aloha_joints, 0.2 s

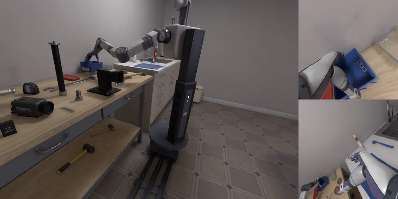R joints 58 42 -21 121 -102 75 -84, 509 -92 1326, -1 94 -34, 98 -6 -21, 96, tips 15 -12 123, 21 106 124, 4 106 125, -13 107 122, -28 104 102. L joints 11 59 9 83 36 -73 25, 507 662 982, -5 7 -100, -80 -61 -1, 96, tips 18 19 120, 21 -113 119, 3 -111 123, -13 -111 120, -28 -104 102. Torso joints 772. Base. Camera -944 962 1229, 76 -52 -39, -54 -84 8
[0.185, 1.037, 0.159, 1.446, 0.631, -1.267, 0.435, 1.00, 0.018, 0.019, 0.120, 0.021, -0.113, 0.119, 0.003, -0.111, 0.123, -0.013, -0.111, 0.120, -0.028, -0.104, 0.102, 1.014, 0.730, -0.361, 2.104, -1.782, 1.311, -1.461, 1.00, 0.015, -0.012, 0.123, 0.021, 0.106, 0.124, 0.004, 0.106, 0.125, -0.013, 0.107, 0.122, -0.028, 0.104, 0.102, 0.772, 0.000, 0.000, 0.000]

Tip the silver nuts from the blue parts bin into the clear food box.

[0.242, 1.083, 0.162, 1.475, 0.667, -1.351, 0.429, 1.00, 0.011, -0.004, 0.124, 0.020, -0.092, 0.125, 0.004, -0.095, 0.125, -0.012, -0.101, 0.122, -0.028, -0.104, 0.102, 1.013, 0.730, -0.361, 2.104, -1.782, 1.311, -1.462, 1.00, 0.015, -0.012, 0.123, 0.021, 0.106, 0.124, 0.004, 0.106, 0.125, -0.013, 0.107, 0.122, -0.028, 0.104, 0.102, 0.772, 0.000, 0.000, 0.000]
